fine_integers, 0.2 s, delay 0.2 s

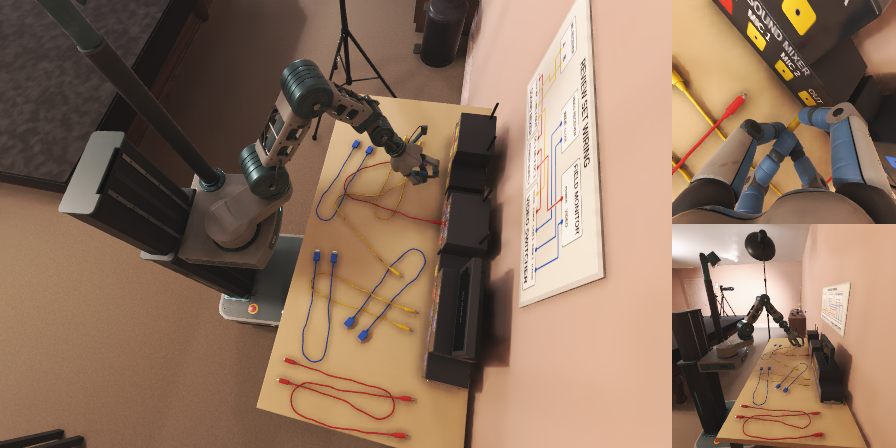R 635 258 51, 58 -6 -81, -6 -100 3, 1, tips 0 -10 159, 39 0 158, 0 11 157, 8 0 142. Base. Camera 506 -336 1064, -13 36 -92, 99 11 -10
63485,25783,5105,29424,-745,9457,146,0,-974,15892,3863,0,15841,0,1072,15747,790,0,14234,0,0,0

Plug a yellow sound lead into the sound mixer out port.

64884,25634,2739,29331,-1625,10125,0,0,-316,15580,3804,0,15828,0,209,15303,669,0,14270,-4,0,-1
